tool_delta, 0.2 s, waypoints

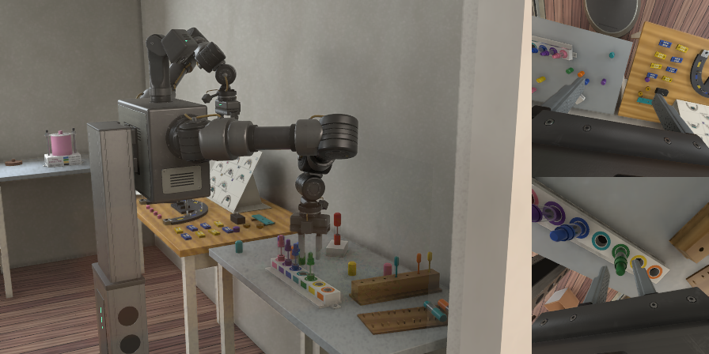R 120 617 1735, 0 100 1, 95 0 -33, 37. L -139 312 2130, 0 100 0, -45 0 90, 110. Base. Camera 734, 0 21 98, 100 2 0

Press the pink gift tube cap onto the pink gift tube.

R504504484500500500500 L500500500 B500500500
